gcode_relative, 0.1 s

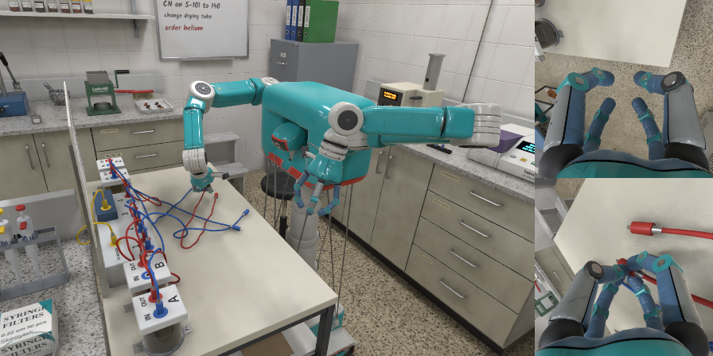R 388 -117 47, -33 -54 -78, 90 7 -43, 3, tips 0 -2 119, 14 0 121, 0 15 121, -6 0 121. L 325 441 244, 30 1 -95, -67 -70 -22, 34, tips 0 24 123, 23 0 123, 0 -24 123, -23 0 123. Base. Camera 760 979 649, -45 -78 -44, -87 49 4

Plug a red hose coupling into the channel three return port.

T1 G91 G1 X2.3 Y0.8 Z12.5 A0.3 B-3.4 C-1.3 S0.0
T1 M100 (thumb) 0.0 -2.9 2.0
T1 M100 (index) 1.9 0.0 4.0
T1 M100 (middle) 0.0 2.0 4.0
T1 M100 (ring) -2.0 0.0 5.0
T2 G91 G1 X0.0 Y0.0 Z0.0 A0.0 B0.0 C0.0 S34.4
